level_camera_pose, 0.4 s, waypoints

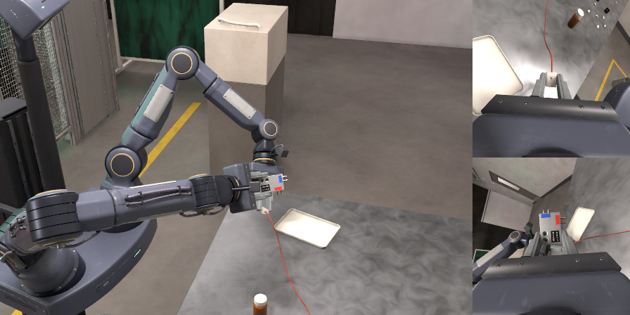R 70 699 1058, 66 35 67, 18 79 -59, 39. L 77 845 1167, -3 71 -71, -89 -35 -31, 21. Camera 951, 0 50 86, 100 0 0
R517675514566535567518579441039 L519711542497571429411465469021

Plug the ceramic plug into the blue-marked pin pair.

R517675514566535567518579441000 L525701536490539408426435481000
